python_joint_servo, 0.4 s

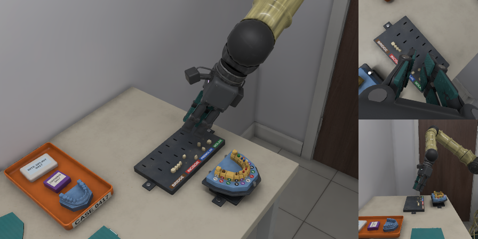R joints 152 44 26 124 -91 -48 72, 701 -285 99, 48 -4 -88, -10 -99 -1, 21. Torso joints 442. Base. Camera 687 355 635, 6 -77 -63, -100 -3 -6
arm.servo_j([2.654, 0.774, 0.461, 2.164, -1.586, -0.839, 1.258])
arm.gripper.move(0.021)
torso.move(0.442)
base.move(0.000, 0.000, 0.000)

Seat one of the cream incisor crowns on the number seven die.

arm.servo_j([2.608, 0.824, 0.420, 2.175, -1.702, -0.762, 1.203])
